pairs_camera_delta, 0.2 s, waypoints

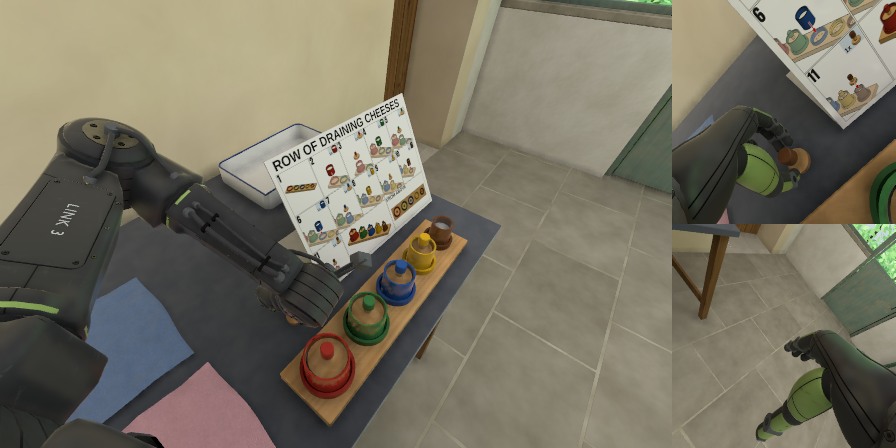R 582 361 180, 0 71 71, 31 -67 67, 96, tips 15 -12 123, 21 106 124, 4 106 125, -13 107 122, -28 104 102. L -82 162 596, 0 71 71, 60 57 -57, 30, tips 15 -24 124, 24 -69 125, 6 -69 125, -10 -40 66, -22 -39 59. Base. Head 18 45. Camera 574, 0 -71 -71

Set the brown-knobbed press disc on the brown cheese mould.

R: position x=+0 y=+0 z=+0 | L: position x=+0 y=+1 z=+1 rotation rx=+0.2 ry=+0.4 rz=+0.5 grip=-12 thumb thumb_x=+0 thumb_y=-8 thumb_z=+0 index index_x=+0 index_y=+5 index_z=+0 middle middle_x=+0 middle_y=+5 middle_z=+0 ring ring_x=+0 ring_y=+0 ring_z=+0 little little_x=+0 little_y=+0 little_z=+0 | base forward=+0 left=-1 turn_left=+0.0 | head pan=-0.1 tilt=+0.0
